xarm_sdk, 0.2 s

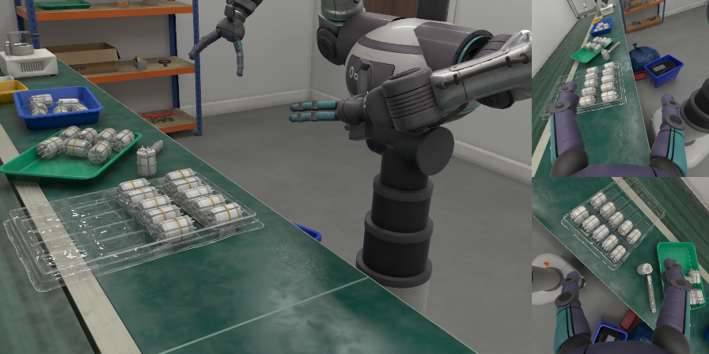R 262 -270 239, 58 27 -77, 70 -65 30, 83, tips 0 -50 96, 8 49 97, -8 49 97. L 273 87 219, 4 -92 -38, -94 9 -32, 83, tips 0 50 96, 8 -49 97, -8 -49 97. Camera 758 701 451, -49 -78 -38, -85 53 1
right.set_servo_cartesian([261.6, -270.1, 239.0, 158.6, -34.2, 59.5])
right.set_gripper_position(850)
right.move_thumb(0.0, -49.9, 96.1)
right.move_index(7.6, 49.0, 96.9)
right.move_middle(-7.6, 49.0, 96.9)
left.set_servo_cartesian([272.6, 87.3, 218.6, -140.3, -60.0, -131.1])
left.set_gripper_position(850)
left.move_thumb(0.0, 50.0, 96.0)
left.move_index(7.6, -49.4, 96.7)
left.move_middle(-7.6, -49.4, 96.7)

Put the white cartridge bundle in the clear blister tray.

right.set_servo_cartesian([284.0, -294.0, 219.0, 157.0, -38.0, 52.9])
left.set_servo_cartesian([287.5, 94.5, 207.8, -147.1, -56.9, -120.8])
